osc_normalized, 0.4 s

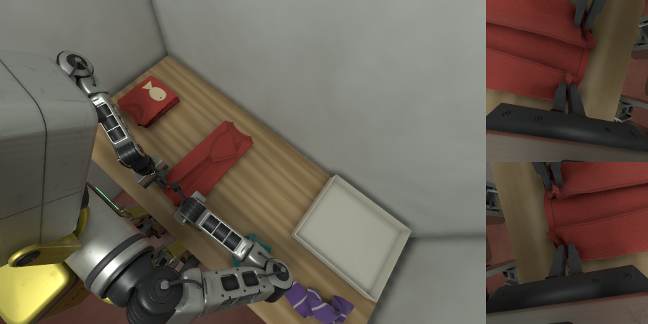R 216 -56 799, -1 35 -94, 100 0 -1, 7. L 219 68 799, 0 -35 -94, -100 0 0, 6. Base. Camera 210 -258 1653, 31 17 -94, 64 -77 8

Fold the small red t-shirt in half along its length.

[0.008, 0.003, 0.025, 0.000, 0.000, 0.000, 0.85, 0.006, 0.001, 0.027, 0.000, 0.000, 0.000, 0.87, 0.000, 0.000, 0.000]
